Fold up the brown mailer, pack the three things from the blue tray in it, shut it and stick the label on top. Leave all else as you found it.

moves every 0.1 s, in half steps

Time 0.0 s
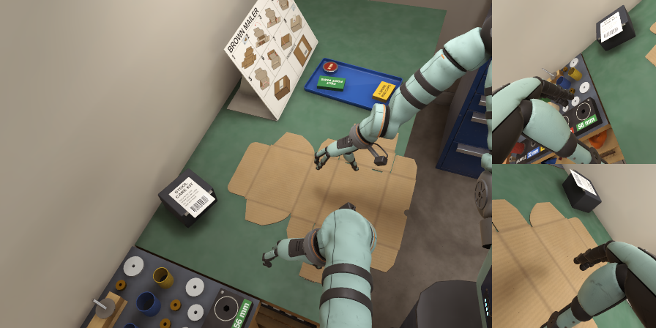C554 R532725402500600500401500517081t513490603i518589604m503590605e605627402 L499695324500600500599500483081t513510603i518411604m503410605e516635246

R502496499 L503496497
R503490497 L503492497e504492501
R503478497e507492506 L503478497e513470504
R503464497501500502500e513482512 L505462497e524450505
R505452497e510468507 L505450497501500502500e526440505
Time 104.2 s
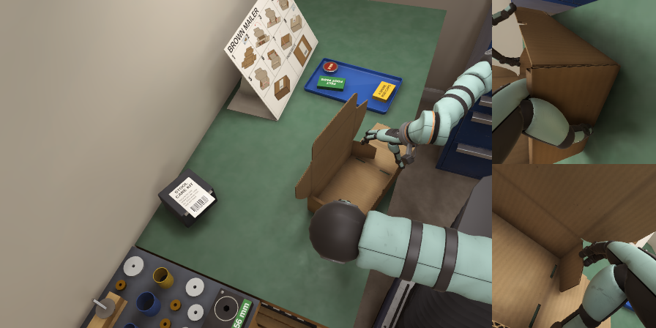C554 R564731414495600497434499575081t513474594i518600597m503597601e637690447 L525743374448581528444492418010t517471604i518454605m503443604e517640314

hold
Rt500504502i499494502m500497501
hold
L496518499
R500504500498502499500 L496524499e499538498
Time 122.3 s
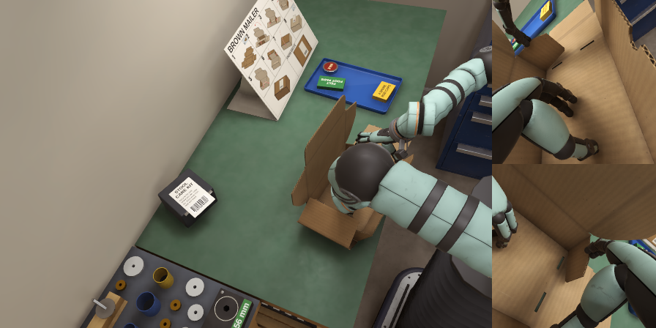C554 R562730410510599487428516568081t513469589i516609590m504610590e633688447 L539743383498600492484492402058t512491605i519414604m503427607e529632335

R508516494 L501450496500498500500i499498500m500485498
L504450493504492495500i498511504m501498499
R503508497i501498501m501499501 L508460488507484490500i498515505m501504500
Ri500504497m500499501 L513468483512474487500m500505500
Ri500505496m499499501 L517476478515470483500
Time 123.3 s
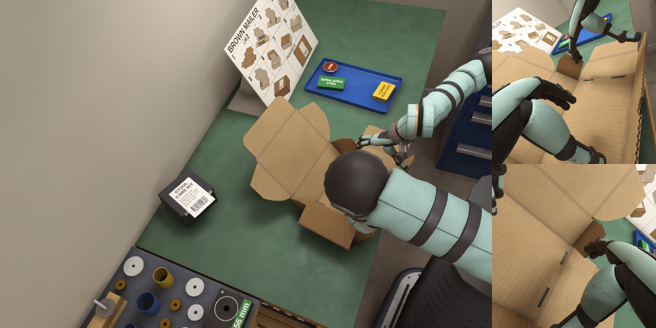C554 R563732410513598486429519568081t513469589i518610590m503610591e633689447 L546728377520597515524510403072t512503604i518418605m503418605e524622323

L519488478515470483500
L521494479518474488500
L520504481517482492500e474548466
L516518486517490499500e472566461
L512528489517496507500e475576462
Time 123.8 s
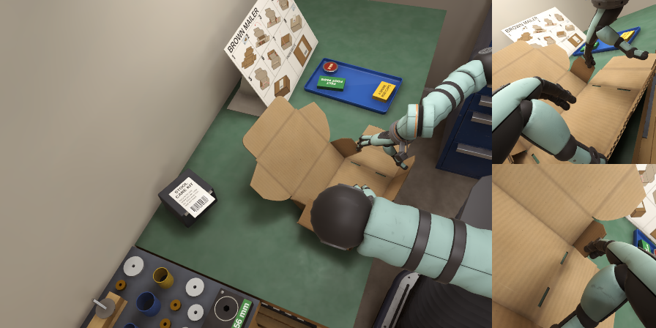C554 R563732410513598486429519568081t513469589i518610590m503610591e633689447 L551728373524591534545521413074t514505604i518418605m503418605e518633314

L498520501509500505500e484550468
L482506513498500499500e493512481
L476498520495500496500t498496501e499490496
R502498501 L474496520495500496500
L484496512t498496501
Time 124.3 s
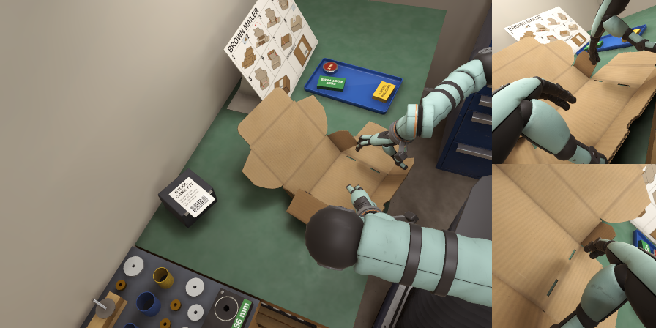C554 R563732410513598486429519568081t513469589i518610590m503610591e633689447 L546730376524591534545521413073t513504605i518418605m503418605e516637310

L495498503t499497500
Lt500500499
Lt501501500
hold
hold
hold
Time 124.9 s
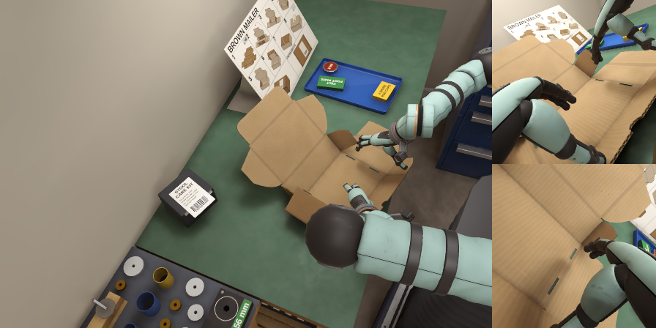C554 R563732410513598486429519568081t513469589i518610590m503610591e633689447 L545731376524591534545521413072t513503605i518418605m503418605e516636310

R504498499
hold
hold
R501492502503486505500 L514492494504504509500t500503500i500498500m500497500
R502488509507470510500 L526490489509508519500t500508498i500493499m500492500
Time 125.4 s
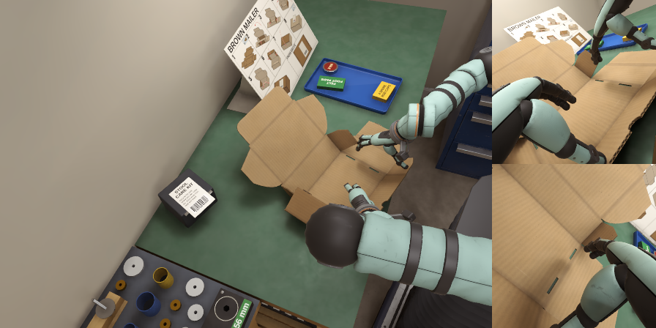C554 R563732410512598487426518565081t513469589i518610590m503610591e635688448 L546730376521591535543523413073t513503605i518418605m503418605e517636311

R503488511509464511500 L531500486510510522500e498528499
R503488511507464510500 L530514488510510522500i500496499e494550490
R501488511506466510500 L513528499506510514500e495558482
R501492511506466510500 L495534509503508505500e496552478
R499496510506464510500 L494522507e498532485
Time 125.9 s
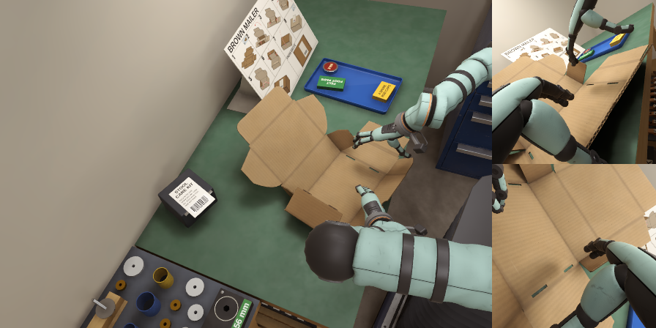C554 R563729414505600497407506536081t513469589i518610590m503610591e643684453 L550735376511591540531535412081t513510603i518411604m503411605e516648308

R499500512504464507500 L498506499
R501504513503464505500
R501508513503464505500
R498512514501464502500
R496514513500464500500
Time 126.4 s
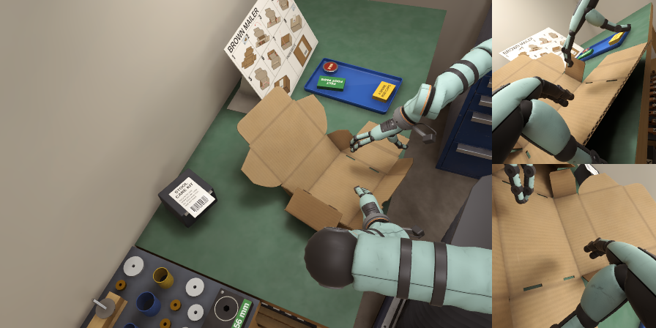C554 R563731418500600500400500506081t513469589i518610590m503610591e648678456 L550736376511591540531535412081t513510603i518411604m503410605e516649307

R494516513500462500500
R495518511500460500500
R496520513500464500500
R497524512500468500500
R498528508500476500500
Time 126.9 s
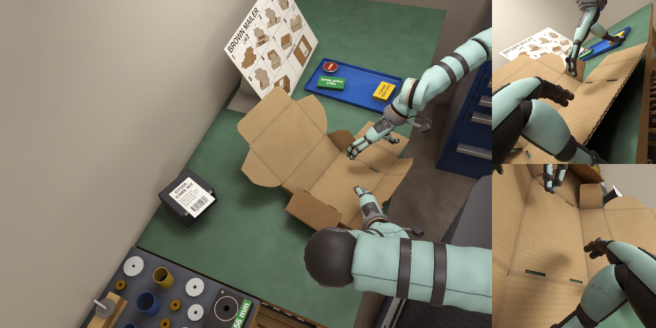C554 R561738422500600500405500468081t513469589i518610590m503610591e647672459 L550736376511591540531535412081t513510603i518411604m503410605e515649307

R499534504500486500500
R500540500
R501542498
R503534497
R502522499
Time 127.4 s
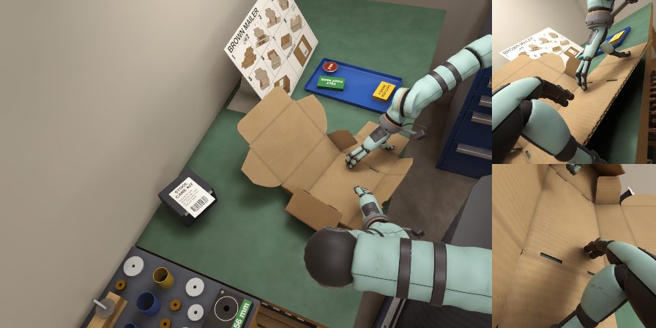C554 R561749423500600500407500462081t513469589i518610590m503611591e645677456 L550736376511591540531535412081t513510603i518411604m503410605e515649307

R501510498
hold
hold
Ri499500499
Rm500499502
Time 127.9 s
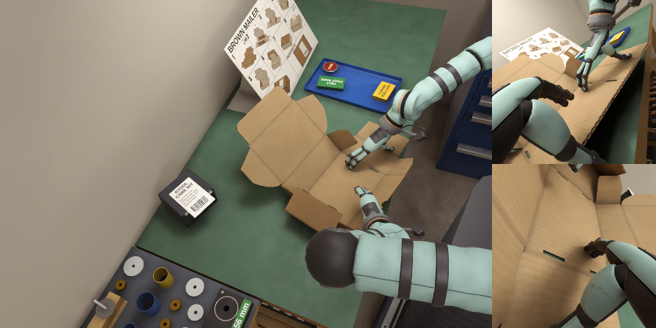C554 R560749423499600500407499462081t513468589i518610590m504611590e645678456 L550736376511591540531535412081t513510603i518411604m503410605e516649307

hold
hold
Ri500500501m500498503 L498498499
hold
Rm500497503
Rt500501501
hold
hold
Rm500497503
Rm500496503
hold
hold
hold
hold
Rm500495503
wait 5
Rm499494504
hold
hold
hold
Rm500494504
hold
hold
hold
Rm500493505
hold
hold
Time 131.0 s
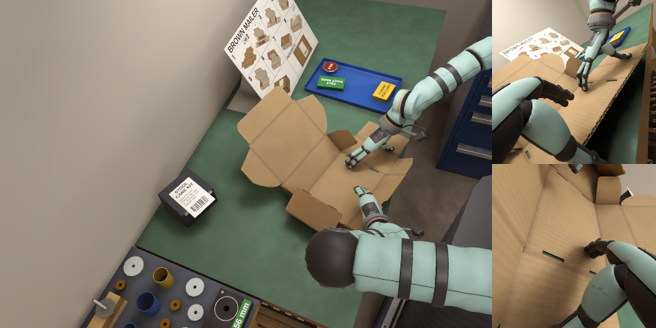C554 R560749423498600500407498462081t513469589i517610590m503611591e645678456 L550736376511591540531535412081t513510603i518411604m503410605e516649307

Rm500493504
hold
hold
hold
Rm500493504
hold
hold
hold
hold
hold
hold
Rm500492504
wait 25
R504512499 L495488509496502499500
R504514499 L489480518490502497500
L486484521484504491500
R502514499 L485490523477508485500
